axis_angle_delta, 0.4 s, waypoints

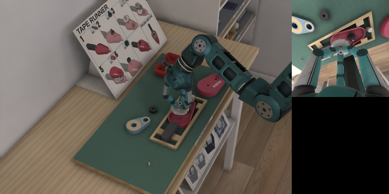R 498 31 102, 0 0 -100, -65 -76 0, 10, tips 0 -13 152, 12 7 152, -11 7 152. Camera -172 821 1098, 53 -50 -68, -71 -70 -3

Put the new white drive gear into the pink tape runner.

position: -0.1 0.1 -0.2; rotation: -0.24 -0.12 0.96 2.8; gripper: 0.0; thumb: 0.0 0.8 -0.3; index: -1.1 -0.7 -0.6; middle: 1.0 -0.6 -0.5
